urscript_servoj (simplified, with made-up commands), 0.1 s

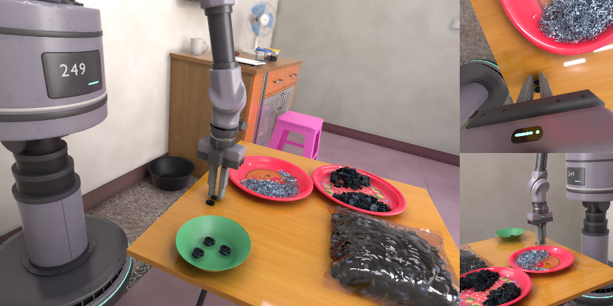R joints -15 84 82 -4 15 -78, 469 116 18, 0 0 -100, 100 -3 0, 16. Torso joints 159. Camera 668 -460 426, -27 86 -43, 93 35 12
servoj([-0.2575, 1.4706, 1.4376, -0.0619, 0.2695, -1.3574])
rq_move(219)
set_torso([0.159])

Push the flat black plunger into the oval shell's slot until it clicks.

servoj([-0.2558, 1.4770, 1.4367, -0.0606, 0.2622, -1.3638])
rq_move(255)
